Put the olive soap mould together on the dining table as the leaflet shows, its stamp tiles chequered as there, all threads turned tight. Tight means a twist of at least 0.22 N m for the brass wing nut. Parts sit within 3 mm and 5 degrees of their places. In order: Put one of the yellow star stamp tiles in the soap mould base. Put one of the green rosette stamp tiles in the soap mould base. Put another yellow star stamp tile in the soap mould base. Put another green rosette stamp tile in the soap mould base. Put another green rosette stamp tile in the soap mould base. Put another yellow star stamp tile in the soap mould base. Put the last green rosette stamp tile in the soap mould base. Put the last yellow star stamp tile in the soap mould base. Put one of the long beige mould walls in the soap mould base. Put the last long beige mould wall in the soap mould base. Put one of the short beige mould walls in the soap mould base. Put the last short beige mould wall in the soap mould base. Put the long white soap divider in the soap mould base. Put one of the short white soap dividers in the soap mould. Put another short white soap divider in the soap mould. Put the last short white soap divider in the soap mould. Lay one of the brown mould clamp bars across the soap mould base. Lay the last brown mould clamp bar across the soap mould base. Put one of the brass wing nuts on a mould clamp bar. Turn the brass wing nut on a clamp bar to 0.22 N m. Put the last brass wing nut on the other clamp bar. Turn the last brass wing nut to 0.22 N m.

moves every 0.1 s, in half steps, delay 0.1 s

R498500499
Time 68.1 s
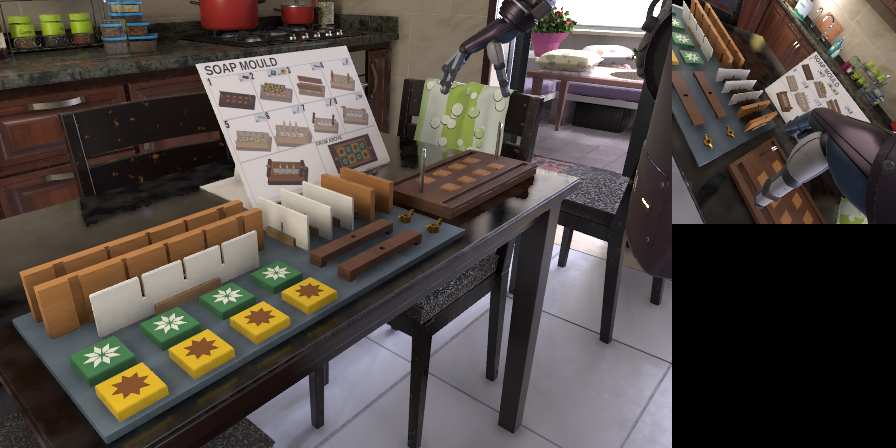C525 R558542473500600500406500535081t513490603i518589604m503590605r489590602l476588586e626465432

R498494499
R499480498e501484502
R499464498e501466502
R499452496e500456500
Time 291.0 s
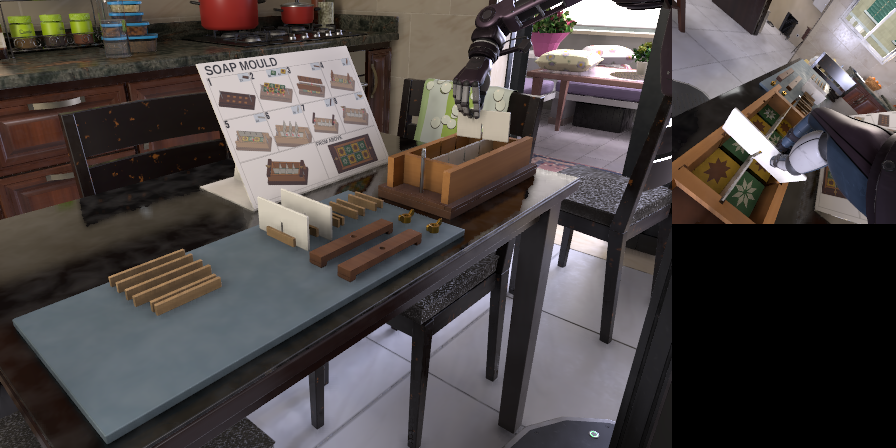C525 R574565531505600495436499423001t513530605i518543606m503544605r489540602l477540592e633492520

R492500500500496500500
R493500498500494500500
R495500497
R495500497502498499500
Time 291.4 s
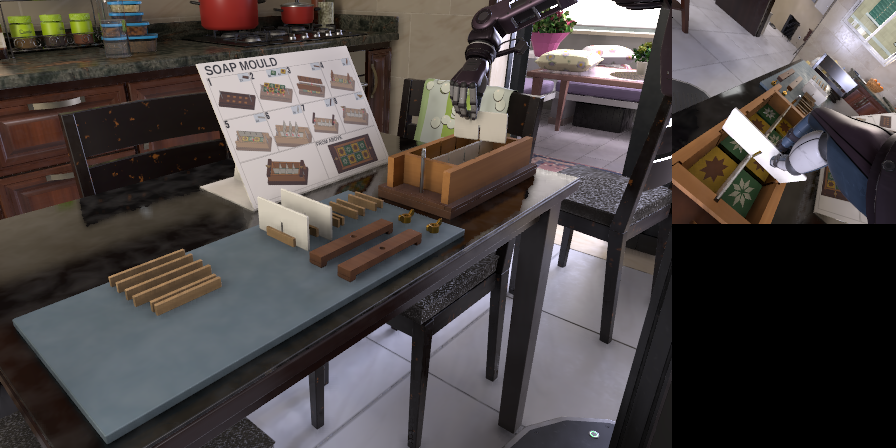C525 R572566531505600495439499421001t513530605i518543606m503544605r489540602l477540592e631493521

R496502499502500499500
R498504501500502500500
R499504498501504502500
R501502496503504503500
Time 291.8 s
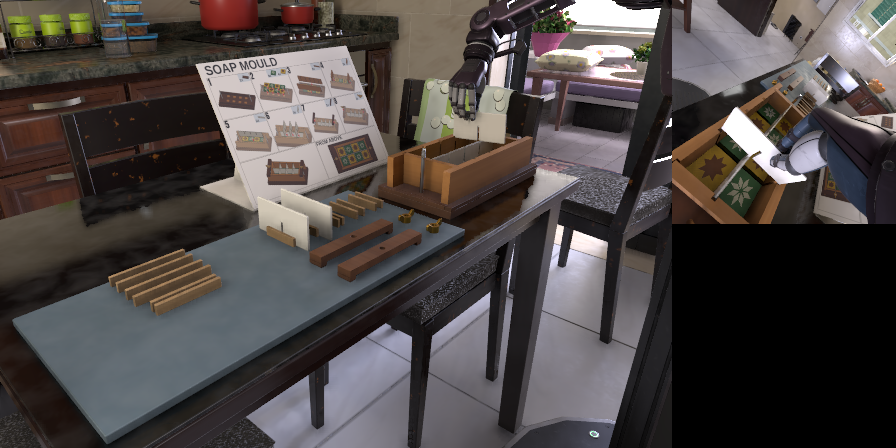C525 R572566532505600496439500421001t513530605i518543606m503544605r489540602l477540592e631493521

R501502496505500503500
R501502498506498505500
R501502498506496505500
R503500495504496505500e502496499
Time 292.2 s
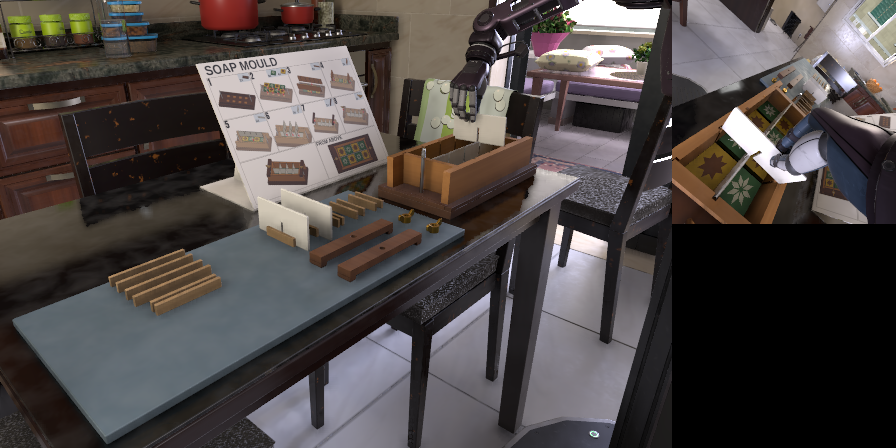C525 R572567532502600499438500422001t513530605i518543606m503544605r489540602l477540592e633493521

R502500493504500505500t500511497r501499500
R504502493506502505500
hold
hold
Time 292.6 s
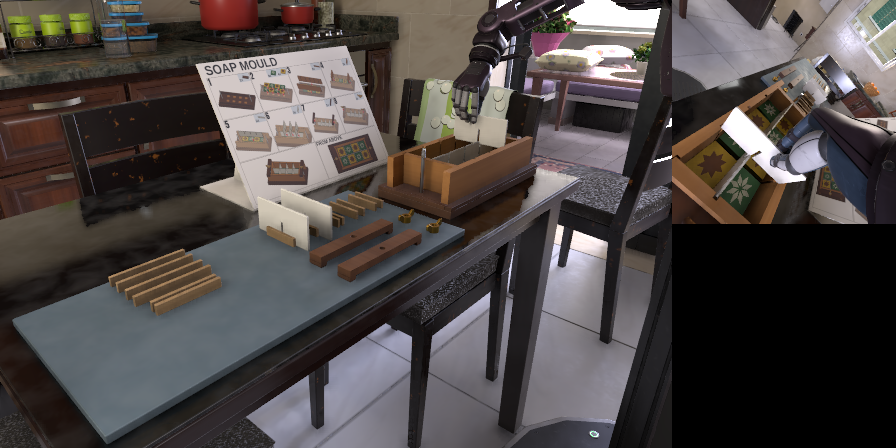C525 R573568531498600502439500421001t513530605i518543606m503544605r490541602l477540592e635492520

hold
R499508496t501515495i499495498m500499499
R498520494t502524490i498490496m500496498r500497498
R498530494t504533482i498484493m501494497r501496498
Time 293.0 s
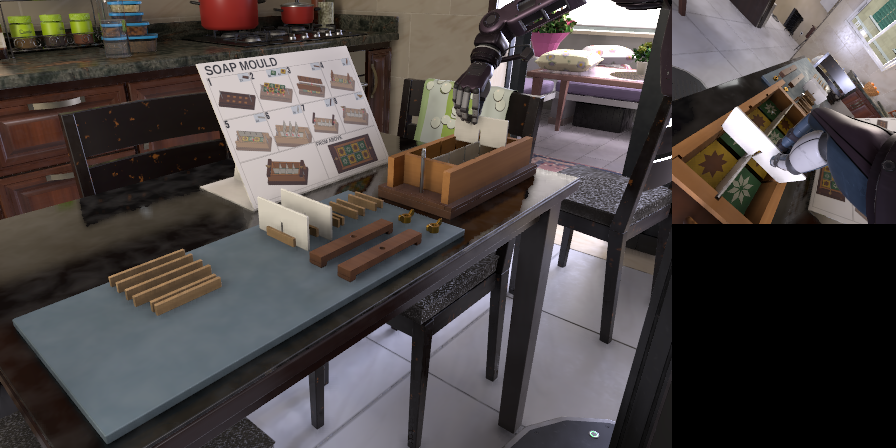C525 R573568531498600502439501421000t513531605i518543606m503544604r490541602l477540592e635493520

R499536496t504535480i498482492m501494497r501495497
R499538498
R497538497m500494497
R497530497t504533481
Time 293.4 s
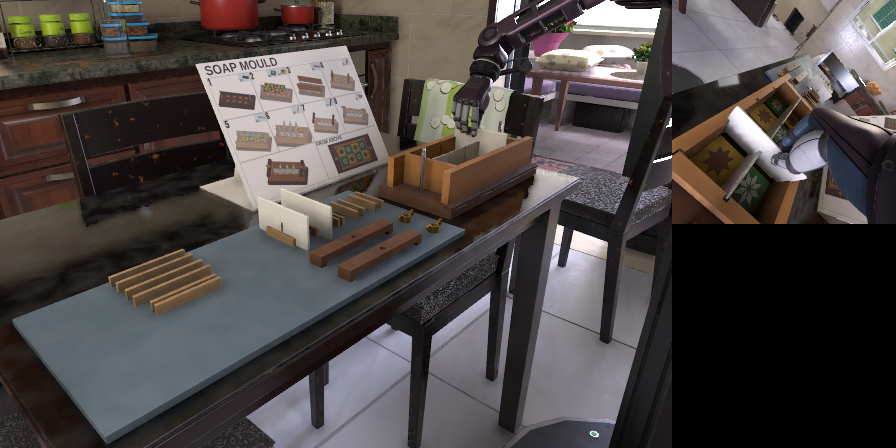C525 R573576531498600502439500421000t513533605i518543606m504543604r490541602l477540592e634497521

R499520496t502526487i498486494m500495497r501497498
Rt501510497i499495498m500499499r500499499
R499502496t500499500i501501500m500501500r500501500l500501500
Rt501497500i503503501m500503500r500503500l500504500
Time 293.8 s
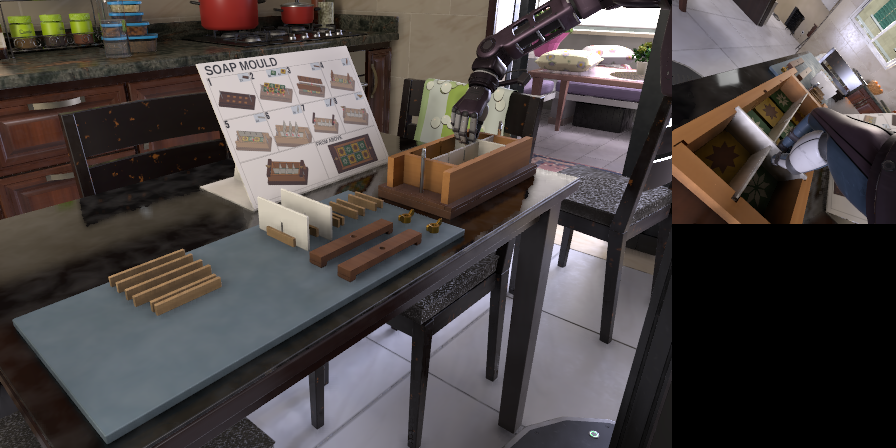C525 R573581531498600502439500421000t513532605i516544606m504543604r490542602l477540592e633500521

Rt500496499i501505500m500505500r500504500l500505500
Rt500492499i500512500m500509501r500511500l500513500
hold
Rt500497500i500505499l500507500
